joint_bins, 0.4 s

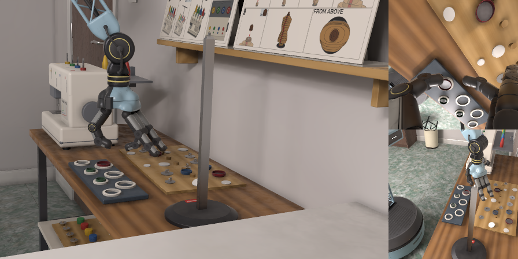R joints -19 52 -14 96 21 34 28, 754 118 57, 1 1 -100, 83 -56 0, 39, tips 0 -33 158, 30 120 161, 0 30 160, -30 120 161. Torso joints 504. Camera 507 -1286 418, 31 93 -21, 95 -31 4

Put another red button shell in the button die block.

120 151 120 78 136 151 165 65 128 128 128 128 129 128 128 128 128 128 129 128 128
